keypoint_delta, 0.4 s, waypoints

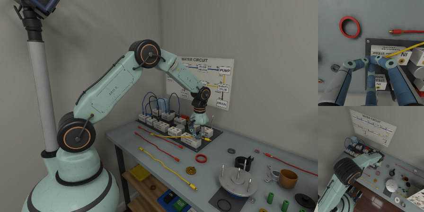R 191 510 787, 0 100 -1, -27 1 96, 0, tips 0 -6 147, 6 1 145, -9 7 147. Base. Camera 590, -2 38 93, 100 5 0

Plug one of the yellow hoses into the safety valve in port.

R505512497503501496501501504t500506494i491497492m513491490 B500500500
